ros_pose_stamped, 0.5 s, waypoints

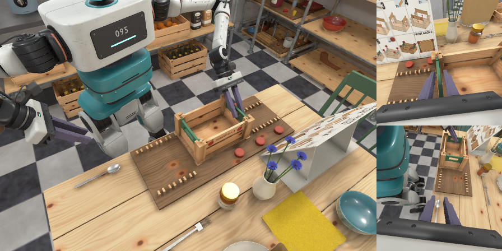R 249 -272 241, 15 55 -82, 96 -27 0, 27. L 494 268 111, 68 -19 -71, -27 -96 0, 27. Base. Camera 774 -357 801, -43 47 -77, 73 68 1
right_pose: {position: {x: 0.2485, y: -0.2719, z: 0.2408}, orientation: {x: -0.760, y: -0.575, z: -0.240, w: 0.183}}
right_gripper: {position: 0.0272}
left_pose: {position: {x: 0.4944, y: 0.2685, z: 0.1111}, orientation: {x: 0.915, y: -0.126, z: 0.379, w: 0.051}}
left_gripper: {position: 0.0274}
base: {forward: 0.0000, left: 0.0000, turn_left: 0.000}

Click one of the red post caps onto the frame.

right_pose: {position: {x: 0.2486, y: -0.2718, z: 0.2408}, orientation: {x: -0.760, y: -0.575, z: -0.240, w: 0.183}}
left_pose: {position: {x: 0.5146, y: 0.2690, z: 0.1778}, orientation: {x: 0.907, y: -0.179, z: 0.373, w: 0.075}}
base: {forward: 0.0000, left: 0.0001, turn_left: 0.000}
